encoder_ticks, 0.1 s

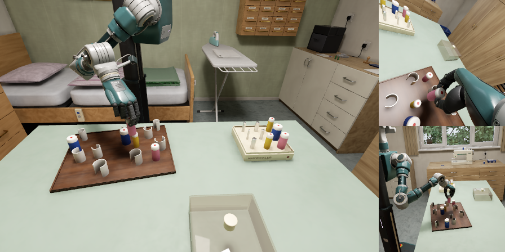R joints -48 14 72 130 57 -74 -4, 152 -504 151, 0 0 -100, 85 -52 0, 21, tips 15 27 124, 24 64 125, 6 63 125, -10 40 59, -21 41 54. Torso joints 764. Base. Camera 473 -997 487, -19 82 -54, 97 24 3
1500,2211,2868,3528,2694,1202,1999,21,15,27,124,24,64,125,6,63,125,-10,40,59,-21,41,54,764,0,0,2048

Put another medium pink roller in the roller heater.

1548,2281,2808,3571,2624,1145,2115,6,16,39,121,23,57,124,6,56,123,-10,41,57,-21,41,53,764,0,0,2048
